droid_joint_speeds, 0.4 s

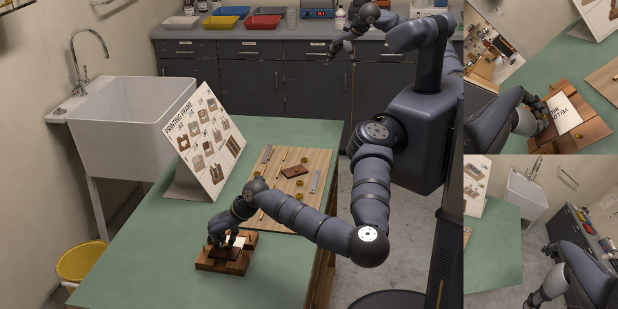R joints 97 54 -63 107 -106 97 -131, 537 -247 293, 0 0 -100, 100 0 0, 96, tips 15 -12 123, 21 106 124, 4 106 125, -13 107 122, -28 104 102. L joints 111 131 -109 124 59 -63 32, 287 578 48, 0 0 -100, -84 -54 0, 5, tips 15 -36 125, 24 -56 126, 6 -56 125, -10 -43 57, -22 -42 51. Torso joints 657. Base. Camera -607 1228 966, 68 -54 -50, -65 -75 -8

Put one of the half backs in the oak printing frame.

[0.00, 0.00, 0.00, 0.00, 0.00, 0.00, 0.00, 0.00, 0.000, 0.000, 0.000, 0.000, 0.000, 0.000, 0.000, 0.000, 0.000, 0.000, 0.000, 0.000, 0.000, 0.000, 0.000, 0.00, 0.00, 0.00, 0.00, 0.00, 0.00, 0.00, 0.88, -0.005, 0.040, 0.010, 0.006, -0.027, 0.006, 0.000, -0.019, 0.004, 0.000, 0.000, 0.000, 0.000, 0.000, 0.000, 0.000, 0.000, 0.000, 0.000]
